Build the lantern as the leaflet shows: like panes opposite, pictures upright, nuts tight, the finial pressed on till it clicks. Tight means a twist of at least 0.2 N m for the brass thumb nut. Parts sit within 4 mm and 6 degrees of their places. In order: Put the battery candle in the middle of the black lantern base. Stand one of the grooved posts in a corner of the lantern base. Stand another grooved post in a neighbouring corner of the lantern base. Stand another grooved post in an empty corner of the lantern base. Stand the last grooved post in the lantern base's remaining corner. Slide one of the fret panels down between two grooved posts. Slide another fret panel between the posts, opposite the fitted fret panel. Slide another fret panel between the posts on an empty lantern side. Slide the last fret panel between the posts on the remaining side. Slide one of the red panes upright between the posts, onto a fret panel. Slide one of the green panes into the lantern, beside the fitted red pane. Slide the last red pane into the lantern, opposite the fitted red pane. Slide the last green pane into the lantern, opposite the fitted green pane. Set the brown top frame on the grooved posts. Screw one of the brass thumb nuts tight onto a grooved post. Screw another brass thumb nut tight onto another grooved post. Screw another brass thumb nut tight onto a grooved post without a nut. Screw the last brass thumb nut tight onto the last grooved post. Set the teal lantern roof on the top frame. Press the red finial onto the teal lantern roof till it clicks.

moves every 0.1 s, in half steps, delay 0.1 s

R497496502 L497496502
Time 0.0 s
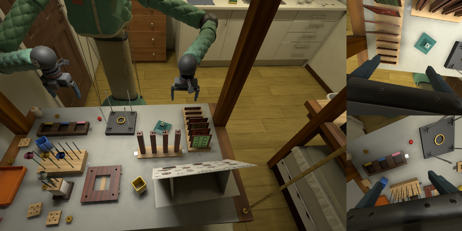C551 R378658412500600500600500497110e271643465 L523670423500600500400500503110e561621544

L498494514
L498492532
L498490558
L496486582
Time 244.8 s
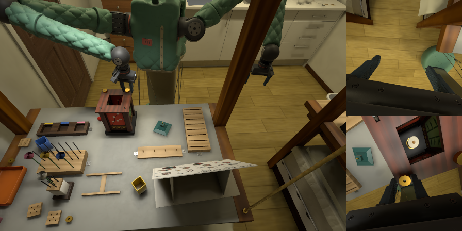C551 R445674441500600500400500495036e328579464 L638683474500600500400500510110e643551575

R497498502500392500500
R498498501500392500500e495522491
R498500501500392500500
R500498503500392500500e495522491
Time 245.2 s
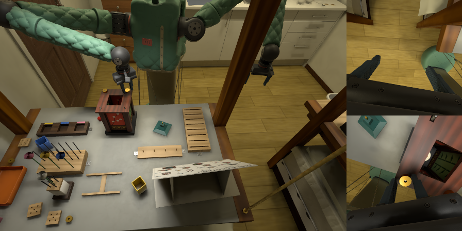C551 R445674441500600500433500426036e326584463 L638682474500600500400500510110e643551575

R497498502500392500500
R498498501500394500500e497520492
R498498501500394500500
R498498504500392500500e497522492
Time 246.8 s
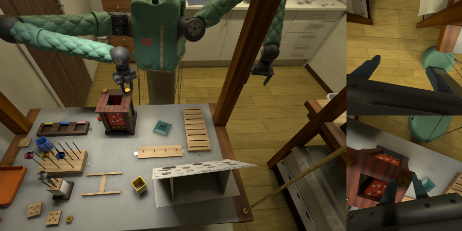C551 R445674441500600500568500573036e322600460 L638682474500600500400500510110e643551575

R498498501500476500500
hold
hold
R498498504500500500474
hold
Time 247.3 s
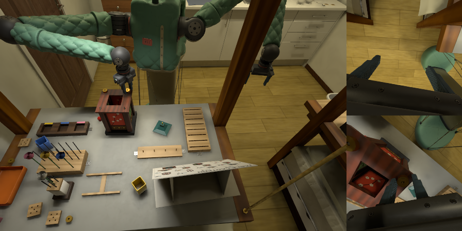C551 R445674441500600500560500580036e322600460 L638683474500600500400500510110e643551575

hold
hold
hold
hold
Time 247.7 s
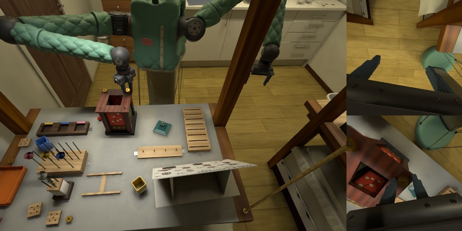C551 R445674441499600500560500580028e322600460 L638682474500600500400500510110e643551575

hold
hold
hold
hold
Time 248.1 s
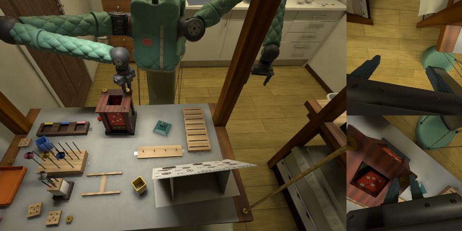C551 R445674441499600500560501580024e322600460 L638682474500600500400500510110e643551575

hold
R502498506499544498500
R502498506499588498500e504490499
R503498508500608497500
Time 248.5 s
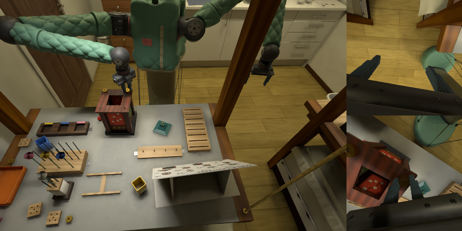C551 R445674441499600500581501558024e323599460 L638682474500600500400500510110e643551575

R503498508502606499500e504486499
R503498508502608499500e504484499
R503498508499610498500e504486499
R503498508499608498500e504488499
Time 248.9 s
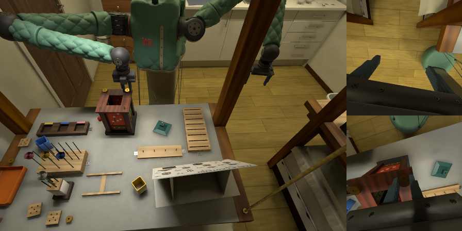C551 R445674441499600500599501484024e323595460 L638682474500600500400500510110e643551575

R503498508500608497500e506486501
R503498508500608497500e506486501
R503498508500608497500e506486501
R503498508500606497500e506484501
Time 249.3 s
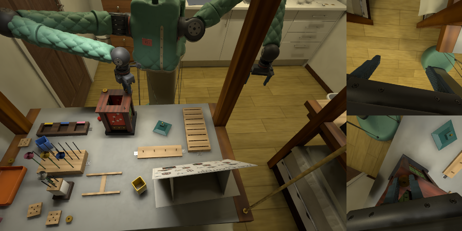C551 R445674441499600500560501420024e324591461 L638682474500600500400500510110e643551575

R503498508500610497500e506486501
R503498508500608497500e506486501
R503498508499608498500e504488499
R503498508499610498500e504488499
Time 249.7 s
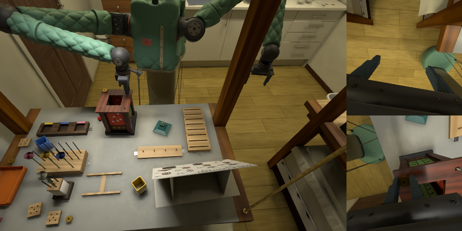C551 R445674441499600500485500401024e326587462 L638682474500600500400500510110e643551575

R503498508499610498500e506482501
R503498508499610498500e508478501
R503498508499608498500e506482501
R502498509500608497500e507484502
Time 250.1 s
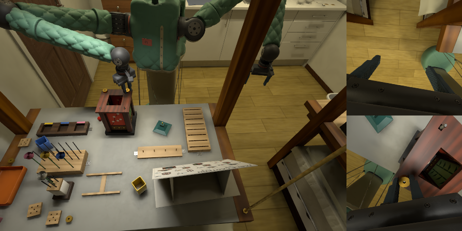C551 R445674441499600500419499441024e327583463 L638682474500600500400500510110e643551575

R502498509500608497500e510482503
R503498508500610497500e511480501
R503498508502608499500e512480498
R503498508500610497500e513480500
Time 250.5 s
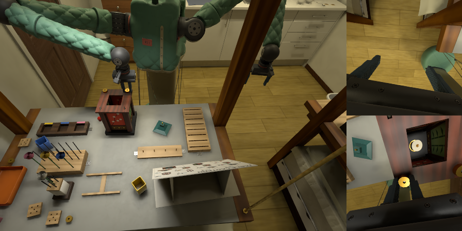C551 R445674441499600500401500515024e328578464 L638682474500600500400500510110e643551575

R503498508499608498500e510480500
R503498508502608499500e513480500
R503498508502610499500e514478499
R503498508500610497500e514476502
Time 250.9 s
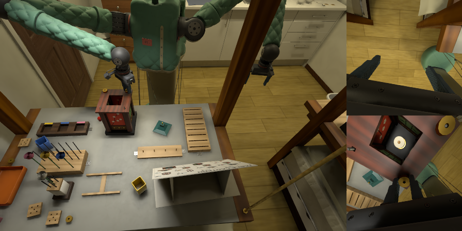C551 R445674441499600499440500580024e331572465 L638683474500600500400500510110e643551575

R503498508500602497500e514476502
R503498508500566497500e510488500
hold
hold
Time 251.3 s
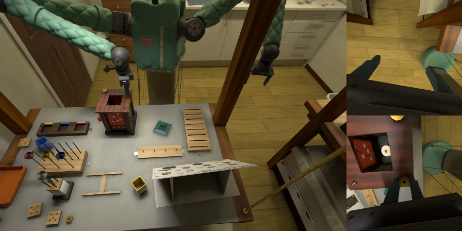C551 R445674441499600500485500599024e333569466 L638683474500600500400500510110e643551575

hold
R503496508500500497512
hold
hold
hold
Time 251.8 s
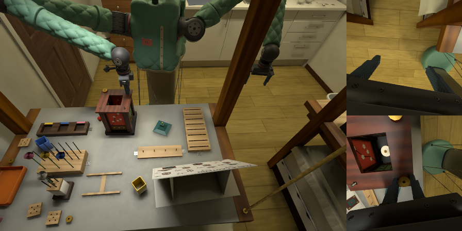C551 R445674441500600500485500599036e333569466 L638682474500600500400500510110e643551575

R496500501
hold
hold
hold
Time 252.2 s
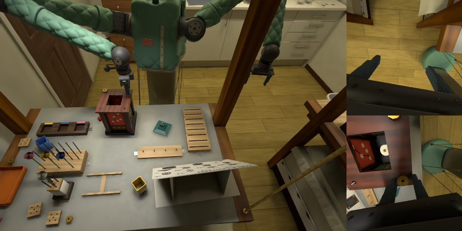C551 R445674441500600500485500599036e332569466 L638682474500600500400500510110e643551575

hold
R500498503500458500500
R500498503500414500500e494524489
R497498502500394500500
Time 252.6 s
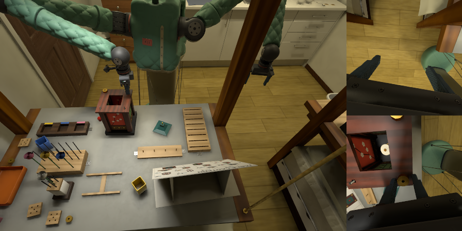C551 R445674441500600500466500594036e331572465 L638683474500600500400500510110e643551575

R497498502498392501500
R497498502500394500500e496526488
R498498501500392500500
R500498503500392500500e490526490
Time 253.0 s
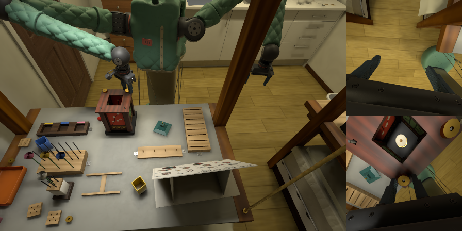C551 R445674441500600500409500542036e329577464 L638682474500600500400500510110e643551575

R500498503499392498500e494526492
R500498503500392500500
R497498502500394500500e495524491
R497498502500392500500
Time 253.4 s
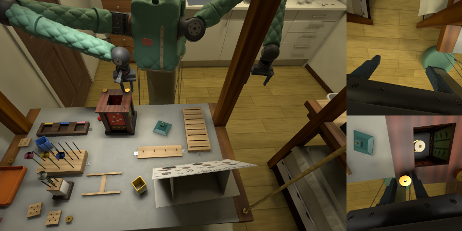C551 R446674441500600500406500466036e327582463 L638682474500600500400500510110e643551575

R497498502500390500500e492524493
R498498501500392500500
R498498501500394500500e497522492
R500498503500392500500
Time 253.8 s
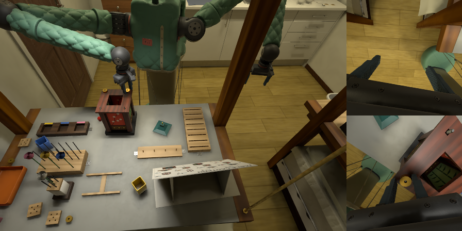C551 R445674441499600500458500409036e325587462 L638682474500600500400500510110e643551575

R498498504500394500500e497522492
R497500502502394499500e498518494
R498498501502394499500
R500498503500390500500e498522491
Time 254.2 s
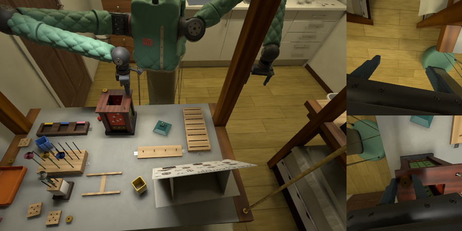C551 R445674441500600500534500406036e324591461 L638682474500600500400500510110e643551575

R500498503500392500500e498522491
R498496501500392500500e498516494
R497498502500394500500
R497500502500392500500e498518494
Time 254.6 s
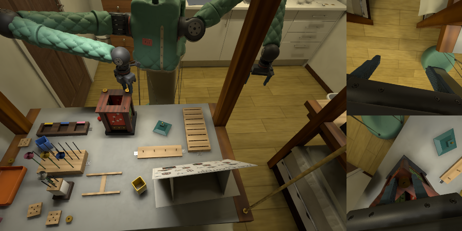C551 R445674441500600500591501458036e323595461 L638682474500600500400500510110e643551575

R498498501500392500500
R498496501500392500500e498516494
R498498504500392500500
R498498504500392500500e501516494
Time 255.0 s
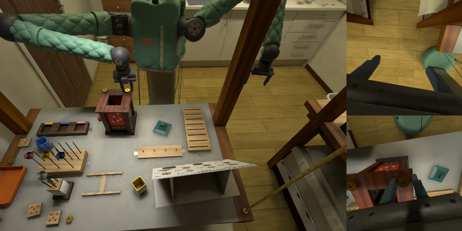C551 R445674441500600500594500535036e323599460 L638682474500600500400500510110e643551575

R498498501500402500500
R498498501500436500500
R497498502500476500500
R498498504
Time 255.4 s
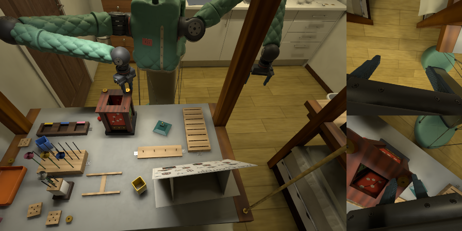C551 R445674441500600500560500580036e322601460 L638682474500600500400500510110e643551575

hold
R500498503500500500474
R498498501
hold
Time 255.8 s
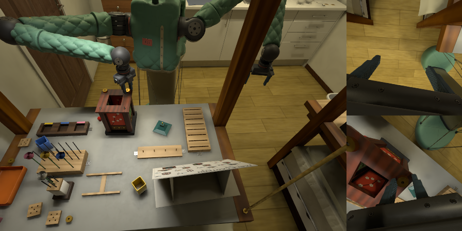C551 R445674441499600500559500580036e322601460 L638682474500600500400500510110e643551575

hold
hold
hold
hold
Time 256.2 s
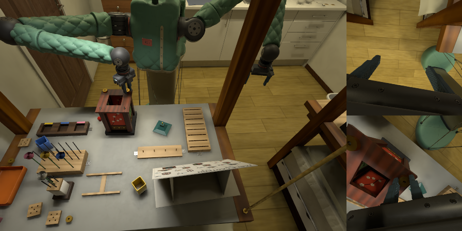C551 R445674441499600500560501580024e322601460 L638682474500600500400500510110e643551575

hold
R501498507500544500500e503490498
R501498507500588500500
R501498507499608498500e506484501
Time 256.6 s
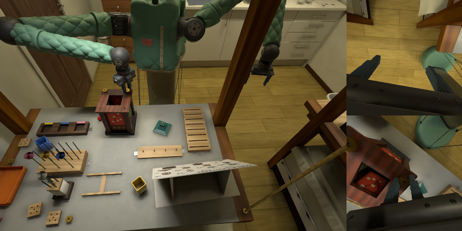C551 R445674441499600500575501567024e323599460 L638682474500600500400500510110e643551575

R502498509499608498500
R502498509502606499500e504486499
R502498509502608499500e506484498
R502498509502610499500e509484498
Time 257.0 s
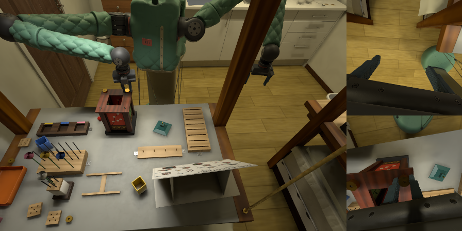C551 R445674441499600500600501495024e323595460 L638682474500600500400500510110e643551575

R502498509500608497500e506488501
R503498508500608497500e507488499
R503498508500610497500e504490499
R503498508500608497500e507488499
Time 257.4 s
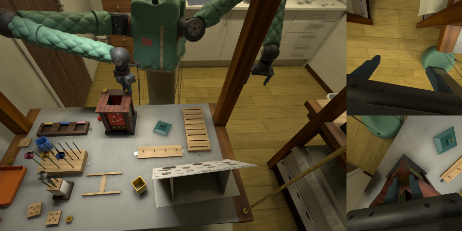C551 R445674441499600500567500425024e324591461 L638682474500600500400500510110e643551575

R503498508500608497500e506486501
R503498508500608497500e506486501
R503498508499610498500e507484499
R503498508499608498500e503486500
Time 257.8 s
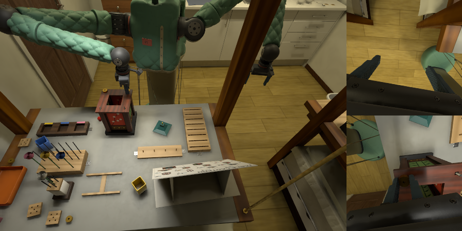C551 R445674441499600500494500400024e325587462 L638682474500600500400500510110e643551575

R503498508500608497500e506486501
R503498508500608497500e508484501
R503498508499608498500e510482500
R503498508499608498500e510482500
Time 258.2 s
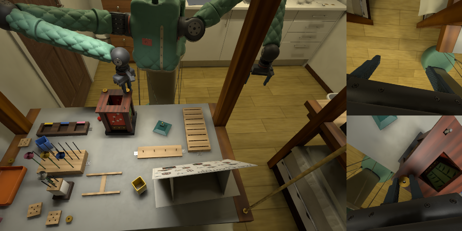C551 R445674441499600500426500433024e327583463 L638683474500600500400500510110e643551575

R502498506499608498500e508482501
R502498506500608497500
R502498506500610497500e511480501
R502498506500608497500
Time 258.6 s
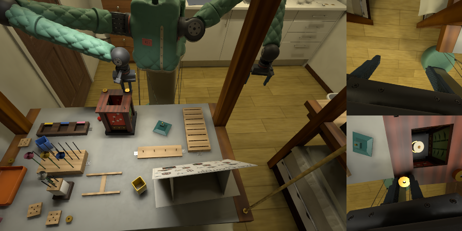C551 R445674441499600500400499504024e328579464 L638683474500600500400500510110e643551575

R502498506500610497500e511478501
R502498506500610497500
R502498506499610498500e514476502
R502498506499610498500
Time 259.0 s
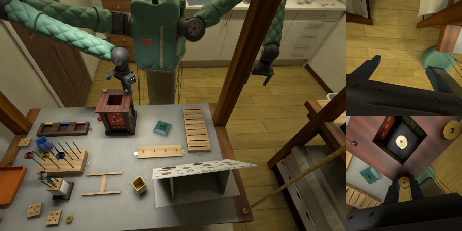C551 R445674441499600500433500574024e330573465 L638683474500600500400500510110e643551575

R502498506499602498500e516476500
R502498506500564497500
R502498506500526497500
hold
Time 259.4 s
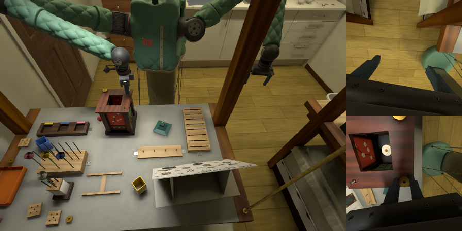C551 R445674441499600500484500599024e332570465 L638682474500600500400500510110e643551575

hold
R501498507500502497512
hold
hold
